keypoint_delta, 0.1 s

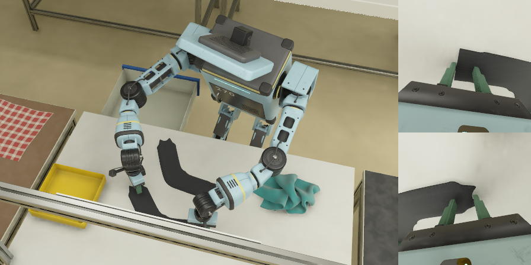R -247 1605 941, 2 100 -5, -47 5 88, 40. L 27 1609 749, -5 100 -1, -99 -5 11, 40. Base. Camera 2446, 1 79 61, 100 -1 0

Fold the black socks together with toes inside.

R500505500500500500500500500 L500505500 B500500500
